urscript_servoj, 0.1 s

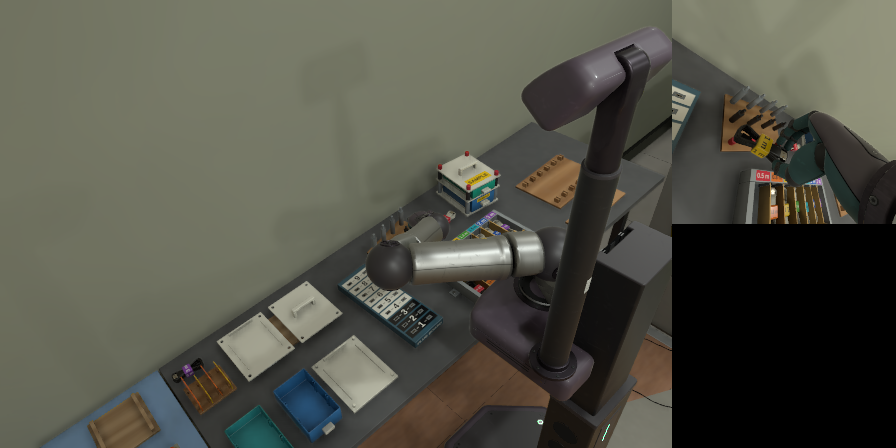R joints -57 81 -62 122 -27 -28 91, 511 -62 141, 9 -26 -96, 92 -34 18, 23, tips 15 29 124, 23 67 125, 6 66 124, -10 44 56, -22 42 51. Torso joints 823. Base. Camera -333 789 1298, 62 -41 -66, -63 -77 -12
servoj([-1.0027, 1.4211, -1.0770, 2.1237, -0.4788, -0.4905, 1.5853])
rq_move(195)
set_thumb([0.015, 0.029, 0.124])
set_index([0.023, 0.067, 0.125])
set_middle([0.006, 0.066, 0.124])
set_ring([-0.010, 0.044, 0.056])
set_little([-0.022, 0.042, 0.051])
set_torso([0.823])
set_base([0.000, 0.000, 0.0000])

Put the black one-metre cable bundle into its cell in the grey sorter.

servoj([-0.9927, 1.3284, -1.0100, 2.1578, -0.5012, -0.2621, 1.6520])
rq_move(236)
set_thumb([0.018, 0.051, 0.116])
set_index([0.022, 0.055, 0.121])
set_middle([0.006, 0.058, 0.121])
set_ring([-0.010, 0.044, 0.055])
set_base([0.000, 0.000, -0.0001])
